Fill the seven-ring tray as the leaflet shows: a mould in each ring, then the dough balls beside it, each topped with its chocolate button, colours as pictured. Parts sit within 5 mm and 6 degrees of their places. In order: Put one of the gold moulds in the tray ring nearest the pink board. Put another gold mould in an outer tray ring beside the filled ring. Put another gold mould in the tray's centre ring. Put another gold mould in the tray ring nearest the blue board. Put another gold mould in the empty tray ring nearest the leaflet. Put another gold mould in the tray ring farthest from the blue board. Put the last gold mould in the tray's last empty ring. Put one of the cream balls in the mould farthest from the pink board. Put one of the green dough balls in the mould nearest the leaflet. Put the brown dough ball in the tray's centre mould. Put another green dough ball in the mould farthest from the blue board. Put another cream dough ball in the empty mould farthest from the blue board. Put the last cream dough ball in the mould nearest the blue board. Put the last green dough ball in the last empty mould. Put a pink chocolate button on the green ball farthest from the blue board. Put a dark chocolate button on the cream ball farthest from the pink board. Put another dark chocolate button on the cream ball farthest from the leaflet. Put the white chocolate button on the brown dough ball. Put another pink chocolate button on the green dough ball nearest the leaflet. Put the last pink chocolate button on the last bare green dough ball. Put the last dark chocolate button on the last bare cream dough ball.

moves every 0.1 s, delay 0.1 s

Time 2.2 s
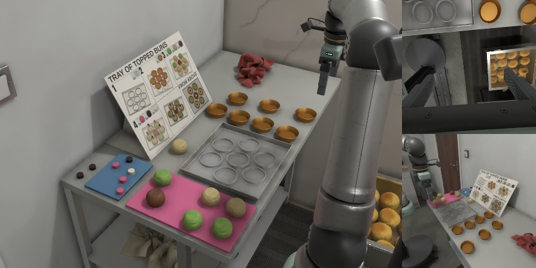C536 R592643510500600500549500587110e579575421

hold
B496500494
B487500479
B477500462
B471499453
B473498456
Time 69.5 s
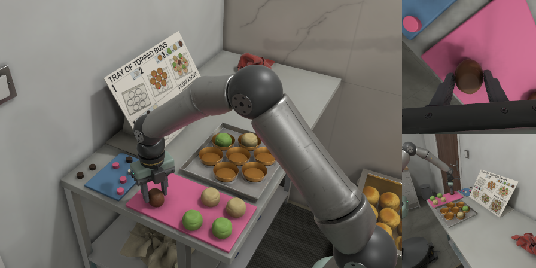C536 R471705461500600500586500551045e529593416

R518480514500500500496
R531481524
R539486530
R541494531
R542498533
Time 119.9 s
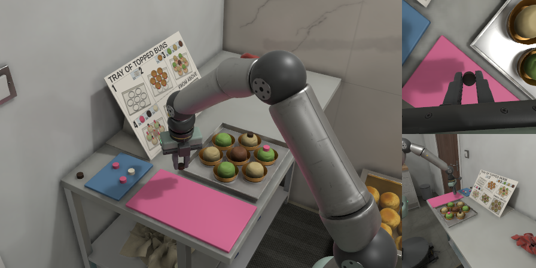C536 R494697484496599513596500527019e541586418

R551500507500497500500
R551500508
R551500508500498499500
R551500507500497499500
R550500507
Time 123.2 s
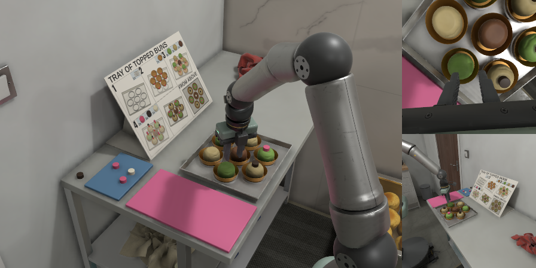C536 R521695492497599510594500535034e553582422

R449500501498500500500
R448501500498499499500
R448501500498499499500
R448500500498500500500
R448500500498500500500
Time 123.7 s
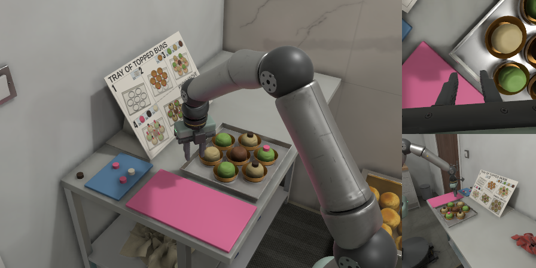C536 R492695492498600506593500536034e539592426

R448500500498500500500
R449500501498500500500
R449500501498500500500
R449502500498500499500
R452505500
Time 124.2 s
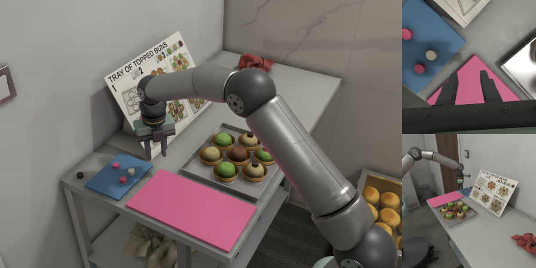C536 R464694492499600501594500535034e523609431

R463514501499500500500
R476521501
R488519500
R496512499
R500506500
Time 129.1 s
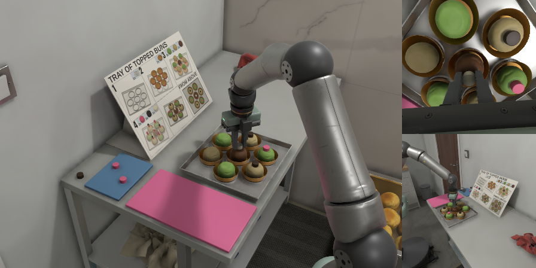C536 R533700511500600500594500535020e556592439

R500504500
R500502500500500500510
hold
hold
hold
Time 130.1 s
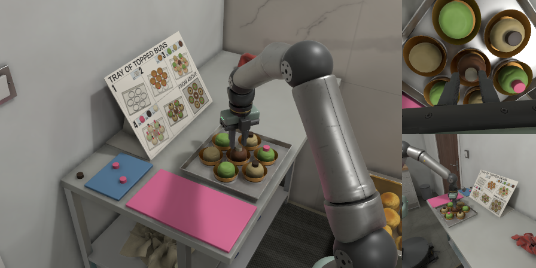C536 R529697510500600501594500535030e555591437

R450494495503500501500
R448498495503500501505
R448500494503500501500
R448500494503500502500
R447500495503500502500
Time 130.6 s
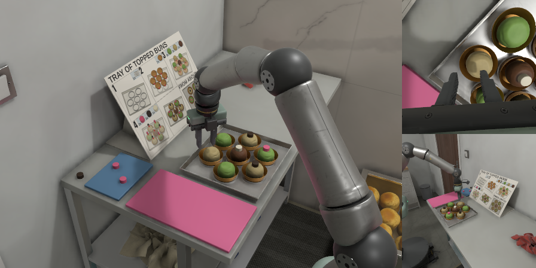C536 R501695507498600506594500535035e543595434

R447501495503500501500
R448500494504500501500
R448500494504500501500
R448500495503500502500
R447501495503500502500
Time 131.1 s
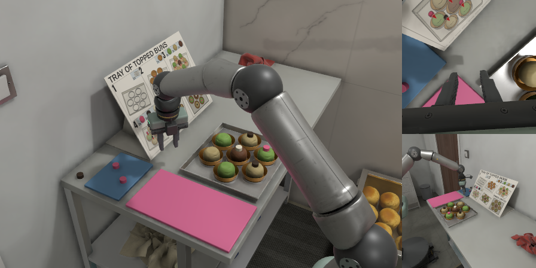C536 R469695503495599513594500535035e529604432

R448500495503500501500
R447500494503499501500
R448501495503499502500
R451502495504500502500
R461511496
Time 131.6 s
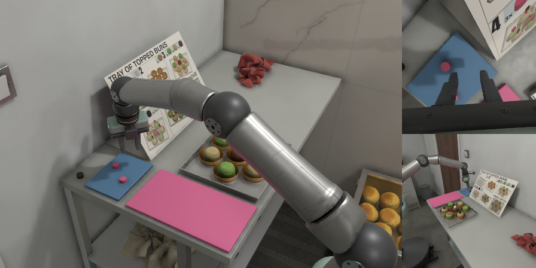C536 R441696500493598518594500535035e514621431

R473518497502500501500
R487518500
R495512500
R499506500
R500502500
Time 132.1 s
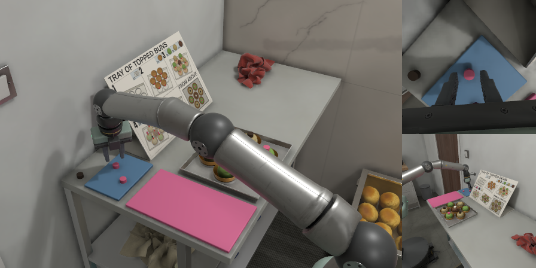C536 R436703499493598519594500535035e509631432

R500500500
hold
R500502500
R500507500
R500514501
R500516501
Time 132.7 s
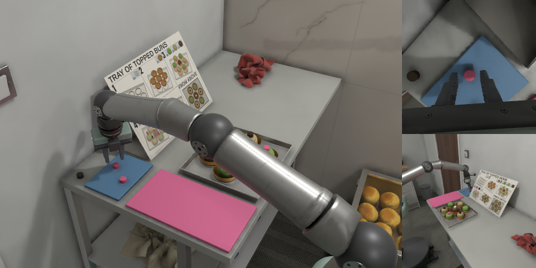C536 R436705499493598519594500535035e509632432

R500513500
R500508500
R500504500
hold
hold
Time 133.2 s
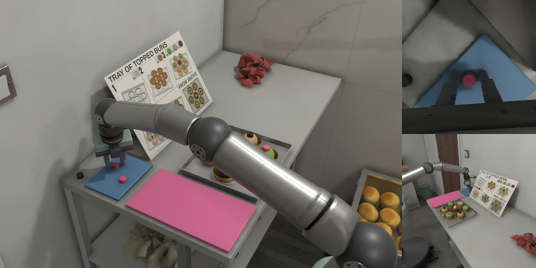C536 R436710500493598519594500535035e509634432

R500499500500500500482
hold
R500500500
hold
R500499500
R501491500500500500496
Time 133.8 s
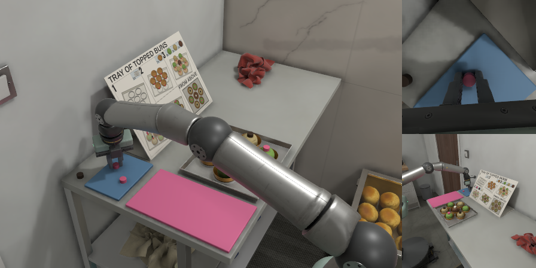C536 R436710499493598519594500535020e509633432

R504482501
R518475504
R532472507
R544477509
R550488510
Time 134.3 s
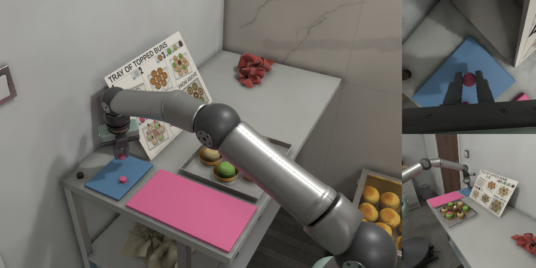C536 R448698502492598520594500535020e517617431

R553496512
R554498512
R554500511
R553500512
R553500513
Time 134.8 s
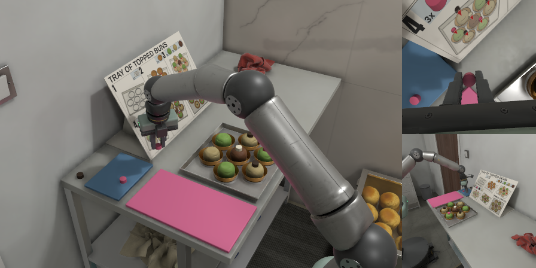C536 R475697508492598520594500535020e532601432

R553500515
R552500517
R550500520
R548500523
R546500526
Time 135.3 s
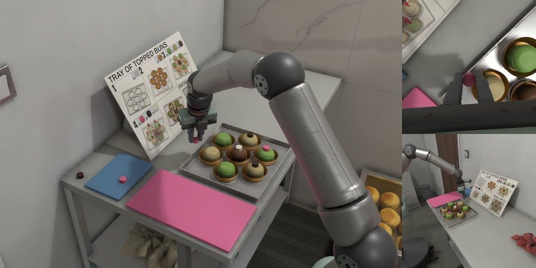C536 R503697518492598519594500535020e546596437

R540500525
R532500521
R521502514
R511503508
R504503503
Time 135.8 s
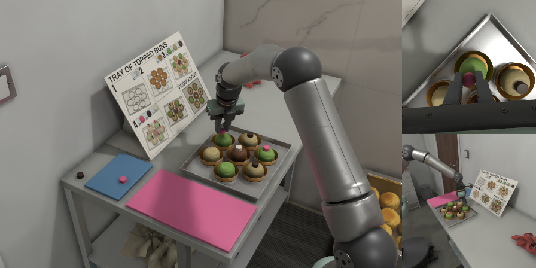C536 R521697529492598519594500535020e553597443

hold
hold
hold
R500503501
R499506501
R499507500
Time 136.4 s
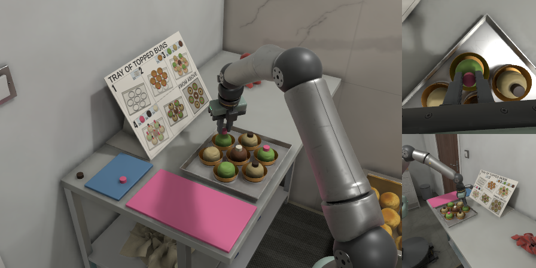C536 R521699530493598519594500535020e553598444

R500506500
R500504500
R500502500500500500510
hold
hold
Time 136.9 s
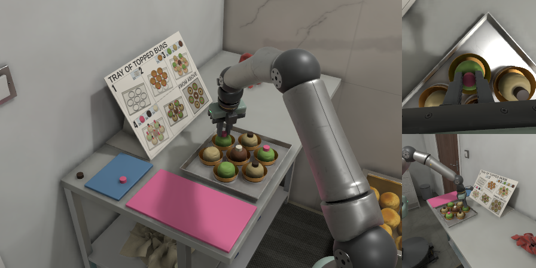C536 R521701530492598519594500535030e552599445

hold
R500499500
R499491500
R495484497
R480484487498500499500
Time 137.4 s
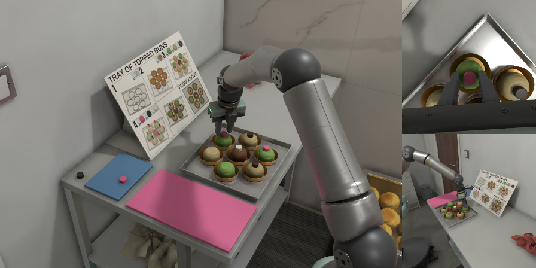C536 R520697529492598519594500535030e552598443

R464489478497500499500
R454495473497500499500
R454499472497500499505
R453501472496500498500
R453500472496500498500
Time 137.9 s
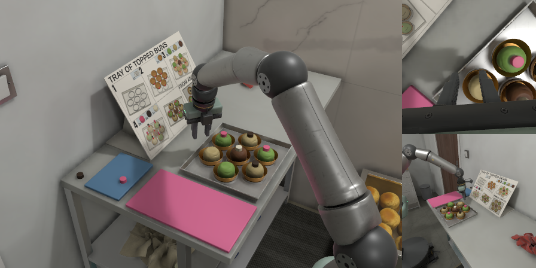C536 R497695515495599513594500535035e541598437

R453500471497500499500
R453500471497500499500
R453500472496500499500
R453500472496500499500
R453500472496500499500
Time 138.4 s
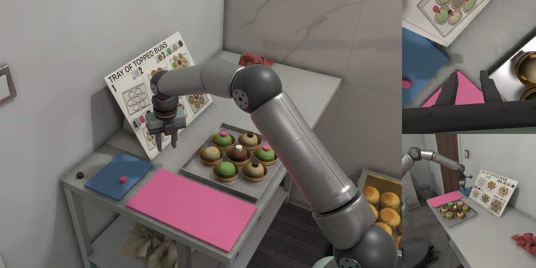C536 R469694497498600506594500535035e529604432

R453501472497500499500
R453502472497500499500
R455503472497500499500
R465512479497500499500
R476521486
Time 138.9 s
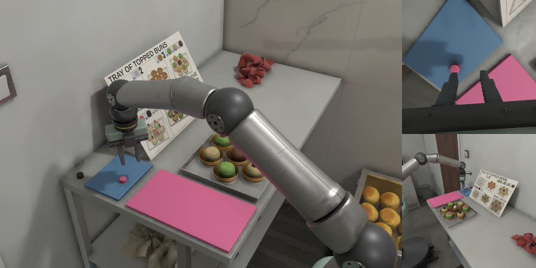C536 R446698484500600501594499535035e516616429

R487521493
R496514497
R500507500
hold
hold
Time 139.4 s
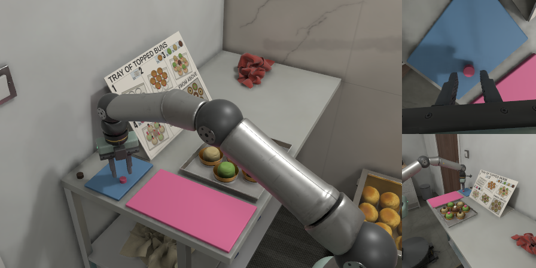C536 R444704482500600500594500535035e513620429

hold
R500507500
R500514500
R500516500
R500512500
R500508500
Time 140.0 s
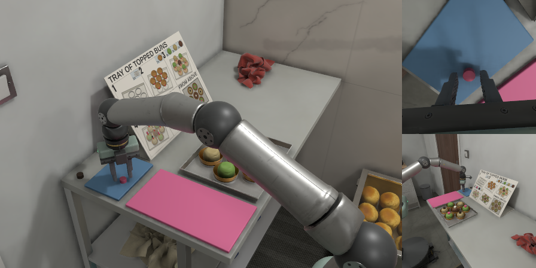C536 R444709482500600500594500535035e512622429

hold
R500501500
R500500500499500500482
hold
hold
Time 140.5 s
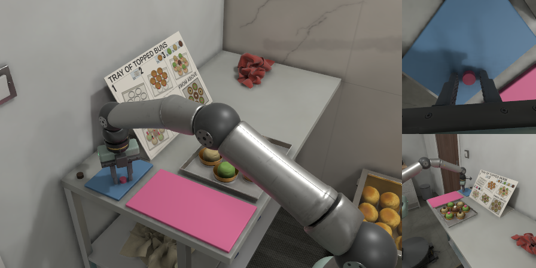C536 R444710482500600500594500535020e512623430

hold
R500499500500500500496
R501492500
R505483501
R518474502
R532472503
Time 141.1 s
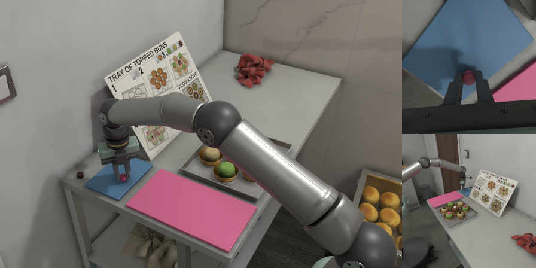C536 R446705482500600500594500535020e515617429

R544478505500500500500
R550489505
R554495505
R554498505
R554500506
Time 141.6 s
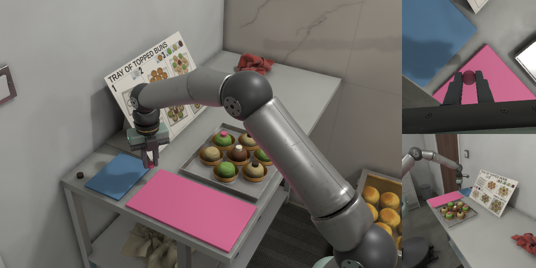C536 R472697485500600500594500535020e531598427

R553500506
R554500506
R553500505
R553500505
R552499505
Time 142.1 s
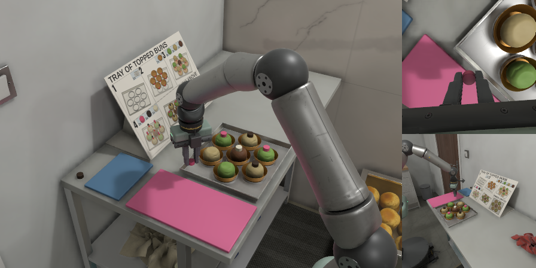C536 R504697489500600500594500535020e546588426

R546500505
R537501504
R524502502
R513503501
R505502501
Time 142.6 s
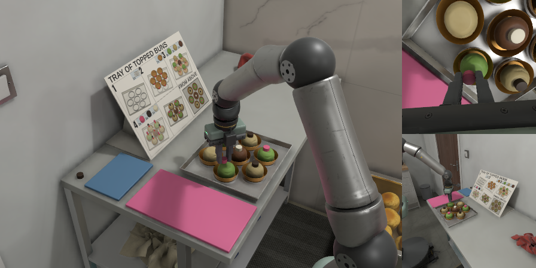C536 R521698491500600500594500535020e553585426

hold
R500500500
hold
R500501500
R500504500
R500507500
R500507500
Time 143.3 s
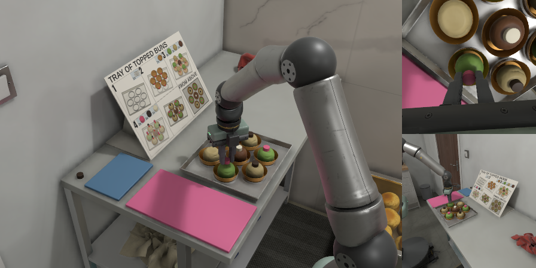C536 R522699491500600500594500535020e553585427

R500506500
R500504500
R499502500500500500510
hold
hold
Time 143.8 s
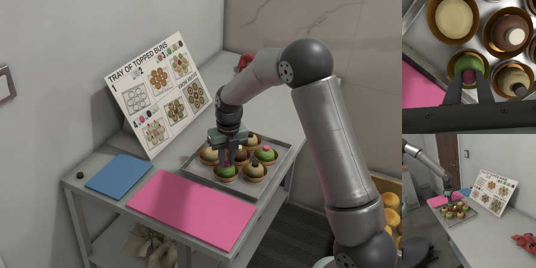C536 R522702491500600500594500535030e552586428

hold
R500499501
R499492501
R495484500501499500500
R477484500503498501500
R458490500505497502500
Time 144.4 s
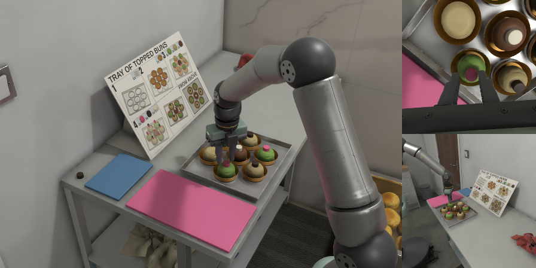C536 R515696491499600503593500537030e552585425

R448495500506497502500
R446498500506497503505
R446500501506496503500
R446500501507496503500
R445500500507496503500
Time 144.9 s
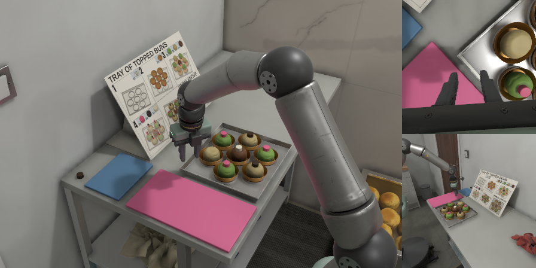C536 R485695491493599514590500543035e540590423

R445500500506496503500
R446500500506497504500
R446500500506497504500
R445500501506496503500
R446500501506496503500
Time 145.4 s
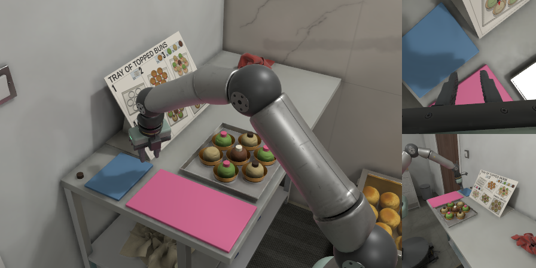C536 R458695491487596523587500549035e525600422

R446500500507496504500
R446500500507496504500
R445501501506496504500
R446500501506497504500
R446501501506497504500
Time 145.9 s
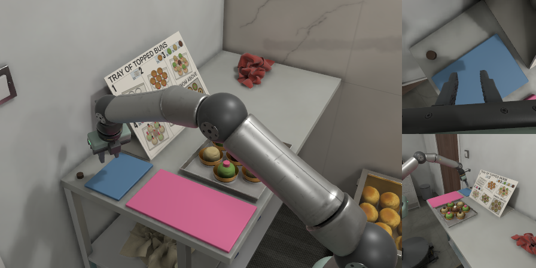C536 R425695491478592534584500555035e511616421

R448504501506496504500
R460515501504497504500
R474522501503498503500
R486521501
R495515500
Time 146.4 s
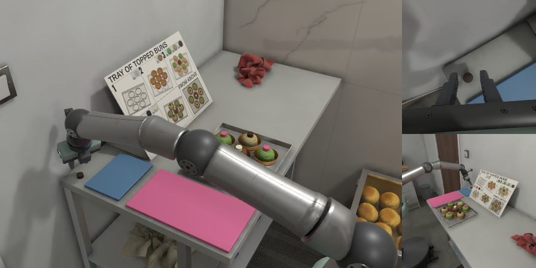C536 R409703491473589538581500558035e502637423

hold
R500502500
hold
hold
R501508501
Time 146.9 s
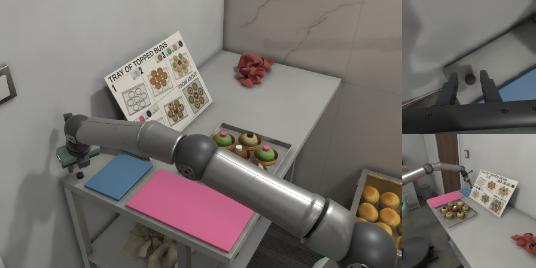C536 R408705491473588538581500558035e501638423

R501515501
R500517501
R500513500
R500507500
R500503500
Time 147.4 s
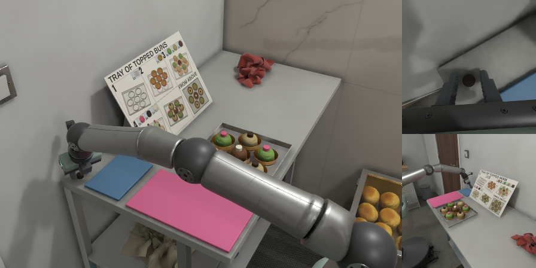C536 R409712491473588538581500558035e501641423

hold
R500501500500500500482
hold
hold
hold
R501495500500500500496
